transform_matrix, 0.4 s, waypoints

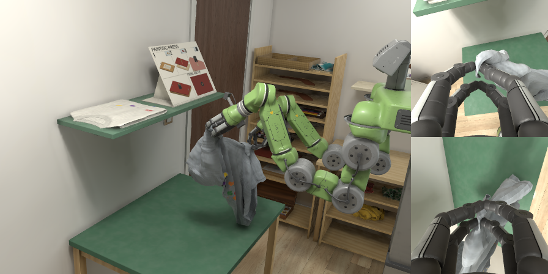R 582 -131 1222, 52 0 -85, -85 0 -52, 0, tips 18 1 140, 18 12 142, -18 8 148, -18 -8 148. L 606 239 1383, 75 -1 -66, -15 -98 -16, 1, tips 17 4 147, 18 -13 148, -18 -6 147, -18 3 147. Base. Camera -59 1513 1854, 45 -83 -33, -87 -49 5
right matrix: 0.002 -0.851 0.524 0.582 -1.000 -0.003 -0.001 -0.131 0.003 -0.524 -0.851 1.222; gripper: 0.000; thumb: 0.018 0.001 0.140; index: 0.018 0.012 0.142; middle: -0.018 0.008 0.148; ring: -0.018 -0.008 0.148
left matrix: 0.646 -0.149 0.749 0.606 -0.215 -0.976 -0.008 0.239 0.733 -0.156 -0.663 1.383; gripper: 0.001; thumb: 0.017 0.004 0.147; index: 0.018 -0.013 0.148; middle: -0.018 -0.006 0.147; ring: -0.018 0.003 0.147
base: 0.000 0.000 0.000

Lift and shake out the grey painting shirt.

right matrix: 0.002 -0.846 0.533 0.583 -1.000 -0.001 0.003 -0.116 -0.002 -0.533 -0.846 1.216; thumb: 0.018 0.009 0.136; index: 0.018 -0.003 0.135; middle: -0.018 -0.037 0.112; ring: -0.018 0.036 0.113
left matrix: 0.559 -0.102 0.823 0.611 -0.174 -0.985 -0.004 0.219 0.811 -0.141 -0.568 1.457; gripper: 0.000; thumb: 0.018 -0.029 0.124; index: 0.018 0.033 0.114; middle: -0.018 0.037 0.113; ring: -0.018 -0.041 0.110
